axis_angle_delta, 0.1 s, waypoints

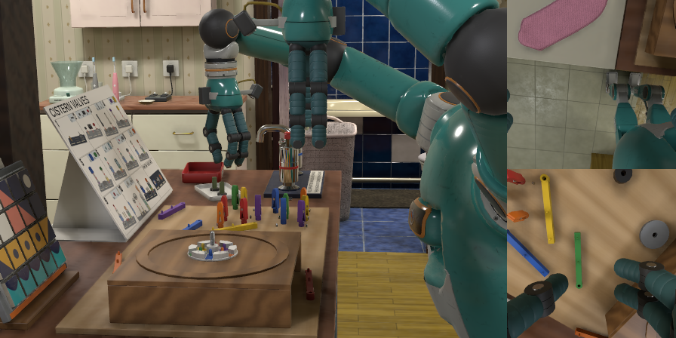R 492 -248 181, -3 2 -100, -60 80 4, 37, tips 0 -28 146, 12 26 146, -12 26 146. L 344 296 324, 0 0 -100, 0 -100 0, 126, tips 0 75 145, 12 -74 147, -12 -74 147. Base. Camera 353 1223 466, 6 -98 -20, -100 -6 -2

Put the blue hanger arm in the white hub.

right position: 2.6 -2.9 -3.7; rotation: 0.04 0.00 1.00 12.0; gripper: 3.8; thumb: 0.0 -0.1 0.0; index: 0.0 0.0 0.0; middle: 0.0 0.0 0.0
left position: 0.1 0.0 0.0; rotation: 0.30 0.79 -0.54 0.1
base: 0.0 0.0 0.0
